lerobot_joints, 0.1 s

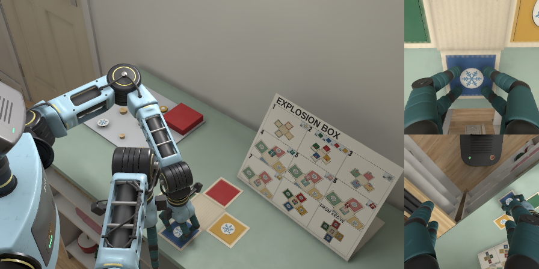R joints 127 40 -91 117 126 -98 -11, 333 -103 294, 0 0 -100, 0 100 0, 112, tips 19 -66 131, 19 66 131, -19 66 131, -19 -66 131. L joints 99 34 -115 109 -89 69 22, 426 104 18, 1 0 -100, 63 -77 1, 30, tips 19 23 131, 19 -23 131, -19 -23 130, -19 24 131. Torso joints 633. Base. Camera 366 -683 1121, 11 72 -68, 99 -15 0
{"right_j1.pos": 127.4, "right_j2.pos": 40.3, "right_j3.pos": -90.7, "right_j4.pos": 117.1, "right_j5.pos": 126.3, "right_j6.pos": -97.6, "right_j7.pos": -11.0, "right_grip.pos": 100, "right_thumb_x.pos": 18.6, "right_thumb_y.pos": -65.8, "right_thumb_z.pos": 131.2, "right_index_x.pos": 18.6, "right_index_y.pos": 65.7, "right_index_z.pos": 131.2, "right_middle_x.pos": -18.6, "right_middle_y.pos": 65.7, "right_middle_z.pos": 131.2, "right_ring_x.pos": -18.6, "right_ring_y.pos": -65.7, "right_ring_z.pos": 131.2, "left_j1.pos": 99.1, "left_j2.pos": 34.1, "left_j3.pos": -114.8, "left_j4.pos": 108.7, "left_j5.pos": -89.5, "left_j6.pos": 68.6, "left_j7.pos": 22.3, "left_grip.pos": 27, "left_thumb_x.pos": 18.7, "left_thumb_y.pos": 23.3, "left_thumb_z.pos": 130.8, "left_index_x.pos": 18.6, "left_index_y.pos": -23.0, "left_index_z.pos": 130.9, "left_middle_x.pos": -18.6, "left_middle_y.pos": -23.1, "left_middle_z.pos": 130.2, "left_ring_x.pos": -18.6, "left_ring_y.pos": 23.5, "left_ring_z.pos": 130.7, "t1.pos": 632.8, "forward.pos": 0.0, "left.pos": 0.0, "turn_left.pos": 0.0}

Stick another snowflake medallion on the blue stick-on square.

{"right_j1.pos": 127.5, "right_j2.pos": 40.3, "right_j3.pos": -90.6, "right_j4.pos": 117.0, "right_j5.pos": 126.4, "right_j6.pos": -97.7, "right_j7.pos": -11.0, "right_grip.pos": 100, "right_thumb_x.pos": 18.6, "right_thumb_y.pos": -65.8, "right_thumb_z.pos": 131.2, "right_index_x.pos": 18.6, "right_index_y.pos": 65.7, "right_index_z.pos": 131.2, "right_middle_x.pos": -18.6, "right_middle_y.pos": 65.7, "right_middle_z.pos": 131.2, "right_ring_x.pos": -18.6, "right_ring_y.pos": -65.7, "right_ring_z.pos": 131.2, "left_j1.pos": 100.9, "left_j2.pos": 34.9, "left_j3.pos": -115.8, "left_j4.pos": 111.3, "left_j5.pos": -88.9, "left_j6.pos": 68.3, "left_j7.pos": 23.7, "left_grip.pos": 28, "left_thumb_x.pos": 18.7, "left_thumb_y.pos": 23.5, "left_thumb_z.pos": 130.7, "left_index_x.pos": 18.6, "left_index_y.pos": -23.9, "left_index_z.pos": 131.0, "left_middle_x.pos": -18.6, "left_middle_y.pos": -22.8, "left_middle_z.pos": 130.2, "left_ring_x.pos": -18.6, "left_ring_y.pos": 23.9, "left_ring_z.pos": 130.6, "t1.pos": 632.0, "forward.pos": 0.0, "left.pos": 0.0, "turn_left.pos": 0.0}
